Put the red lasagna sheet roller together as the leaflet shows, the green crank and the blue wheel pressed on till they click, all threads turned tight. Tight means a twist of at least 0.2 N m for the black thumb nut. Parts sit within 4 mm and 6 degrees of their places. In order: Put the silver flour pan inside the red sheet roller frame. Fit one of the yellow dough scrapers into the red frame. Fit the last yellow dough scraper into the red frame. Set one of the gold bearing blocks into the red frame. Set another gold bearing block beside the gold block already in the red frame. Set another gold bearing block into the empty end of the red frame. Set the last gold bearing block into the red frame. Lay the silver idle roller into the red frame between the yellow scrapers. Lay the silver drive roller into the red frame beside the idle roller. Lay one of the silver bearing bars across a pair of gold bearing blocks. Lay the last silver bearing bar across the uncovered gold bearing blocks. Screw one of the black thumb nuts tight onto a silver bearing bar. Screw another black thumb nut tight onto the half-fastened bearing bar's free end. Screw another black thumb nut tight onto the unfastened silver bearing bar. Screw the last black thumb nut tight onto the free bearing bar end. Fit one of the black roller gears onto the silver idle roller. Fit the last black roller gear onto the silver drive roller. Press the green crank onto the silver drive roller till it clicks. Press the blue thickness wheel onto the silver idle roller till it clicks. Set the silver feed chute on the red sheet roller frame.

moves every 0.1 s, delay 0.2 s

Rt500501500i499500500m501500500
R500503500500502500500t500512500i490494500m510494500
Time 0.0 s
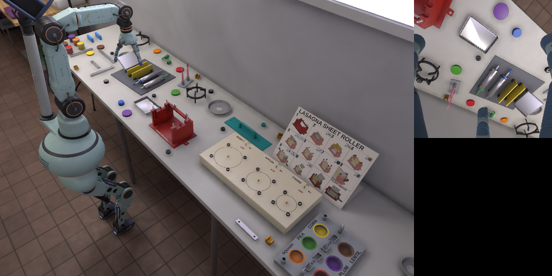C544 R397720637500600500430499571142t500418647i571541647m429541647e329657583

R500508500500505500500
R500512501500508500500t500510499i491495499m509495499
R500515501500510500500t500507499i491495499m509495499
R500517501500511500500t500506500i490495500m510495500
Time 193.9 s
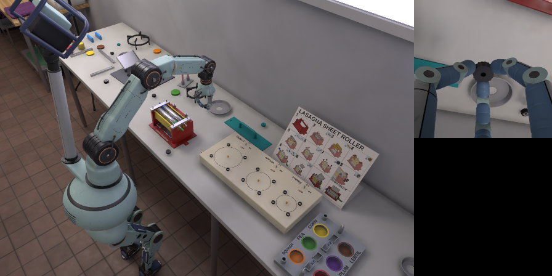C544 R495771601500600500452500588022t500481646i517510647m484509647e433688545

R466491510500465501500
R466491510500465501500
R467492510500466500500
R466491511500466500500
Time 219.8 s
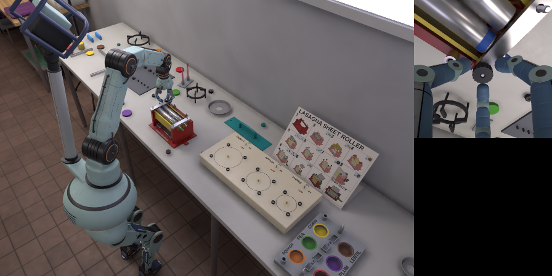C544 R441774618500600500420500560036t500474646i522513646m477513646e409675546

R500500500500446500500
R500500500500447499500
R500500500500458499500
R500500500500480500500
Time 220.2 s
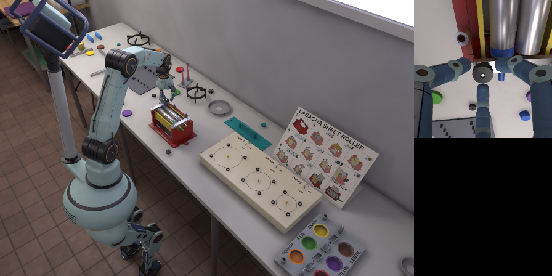C544 R441774618500600500402500482036t500474646i522513646m477513646e409675546

hold
hold
Rt500504500i497498500m504498500
hold
Rt500504500i497498500m504498500
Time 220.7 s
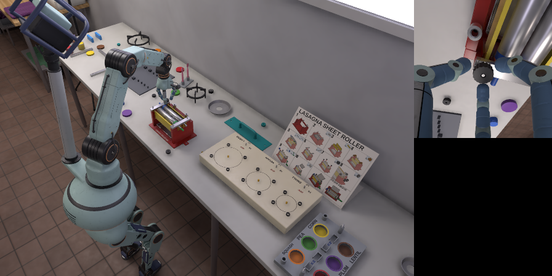C544 R441774618500600501411500455036t500474646i522513646m477513646e408675546

Rt500504500i496498500m504498500
Rt500504500m504498500
Rt500504500i496498500m504498500
Rt500502499i497498499m503498499
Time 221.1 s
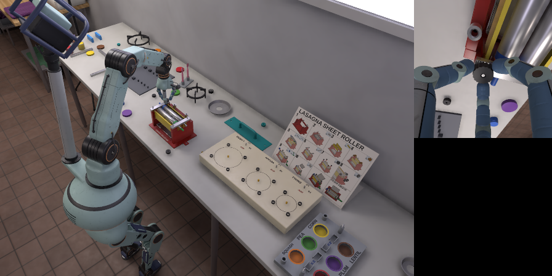C544 R441774618500600501410500456027t500479646i519511646m482511646e408675546

Rt500508496i489494494m511494494
Rt500514493i482490490m518489490
Rt500516492i481489488m519489488
R500500500500504500500i481489489
R499499500500522500500
R499498500500542500500m518490489
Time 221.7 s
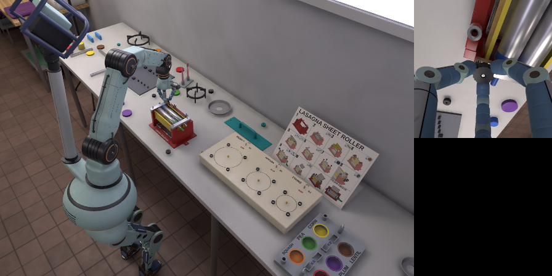C544 R441775618500600501410500456021t500482646i517509646m484509646e408675546

R499499500500552500500i481491489m517489490
R499499500500553500500
R499498500501554500500
R500499501501554500500
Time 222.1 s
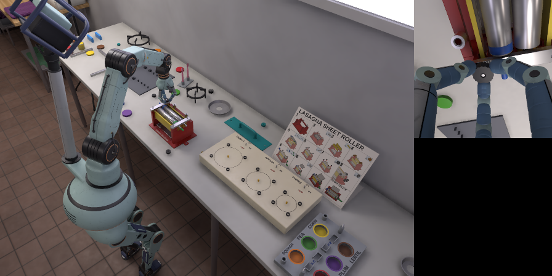C544 R441775618500600500401500517021t500482646i517508646m485510645e408675546

R500499501501553501500m516488490
R500498501500553501500
R500498501500554500500
R500499501501554500500i480492489m515488490
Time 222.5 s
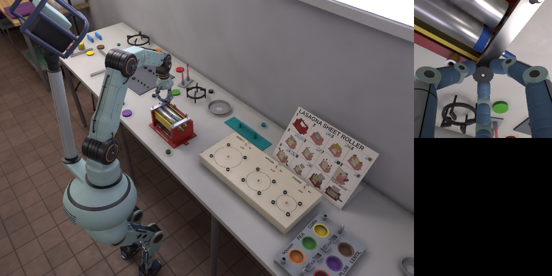C544 R441774618500600500444500583021t500481646i517508646m485510645e408675546

R500498501501554500500
R500498501501554500500
R500499501501554500500
R501498501501554500500
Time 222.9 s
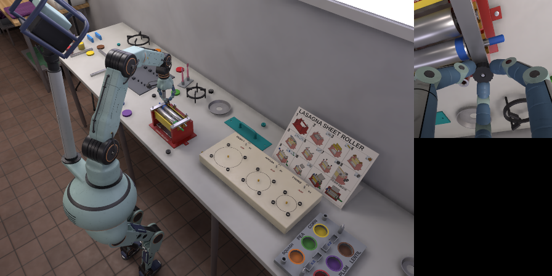C544 R441775618500600500521500598021t500481646i517508646m485509645e409675546

R501498501501554500500
R501498501501553500500i480493489m515487490
R501498501501553500500
R501498500501553500500
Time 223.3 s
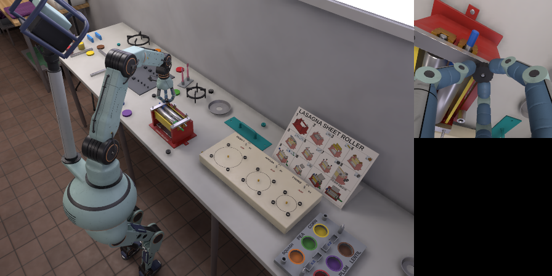C544 R441775618500600500586500551021t500481646i517507645m485510645e409675546

R501498500501553500500i480494490
R501498500500552500500
R501498500500546500500
R501498500501536500500i479496490m514484490
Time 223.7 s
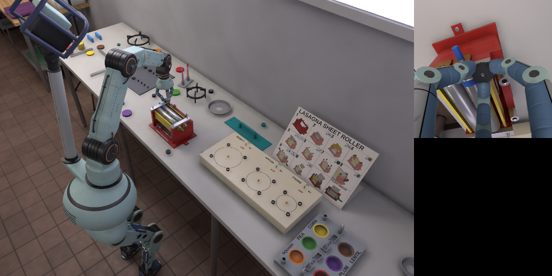C544 R441775618500600500597500474021t500482646i517507645m485510646e409675546

R501498500501529500500
R501498500500522500500i478499490m512481490
R501498500500512500500
Ri477500490m511480490
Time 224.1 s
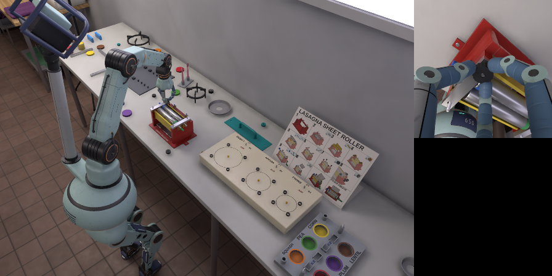C544 R441775618500600500572501430021t500482646i518505645m487512645e409675546

hold
Rt501515492i477501490m510479489
R501499499500502499500
R501499499500509499500t501516492i477502490m510478489
R500498499500516500500
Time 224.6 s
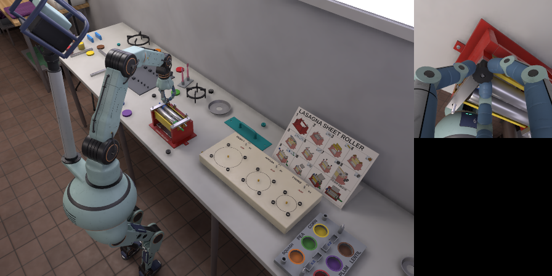C544 R441775618500600501567501426021t500481646i517505645m486512646e409675546

R500499499500512501500t501516492i479503490m510477488
R499499499500505500500
hold
Rt501516492i479505491
